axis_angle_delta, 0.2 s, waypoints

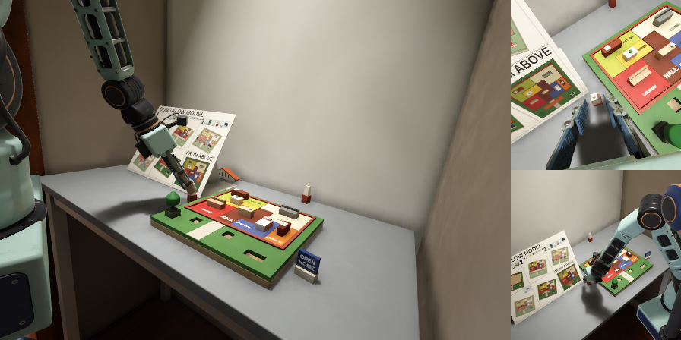R 404 246 60, 53 -5 -85, -11 -99 0, 37. Base. Camera 109 -352 283, 66 71 -24, 74 -66 10

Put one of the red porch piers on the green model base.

position: 1.0 -0.1 -1.6; rotation: 0.36 -0.86 0.36 0.1
base: 0.0 0.0 0.0
